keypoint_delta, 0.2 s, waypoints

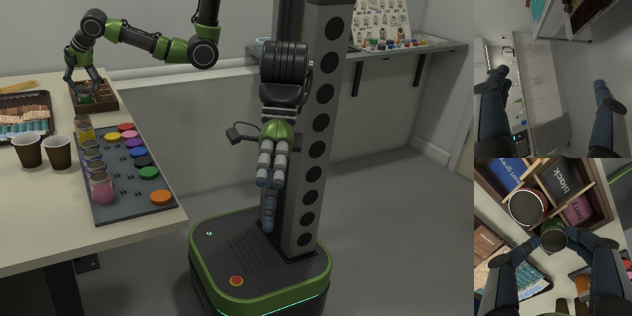R -504 482 1280, 0 100 0, 100 0 -9, 35, tips 0 -27 145, 12 25 146, -12 27 146. L 58 354 487, -14 46 -88, 7 89 45, 126, tips 0 75 145, 12 -74 147, -12 -74 147. Base. Camera 1306, 1 50 87, 100 -3 0

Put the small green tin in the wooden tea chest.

R501502499495499501504499500t500498500i500502500m500502500 L500500500 B500500500
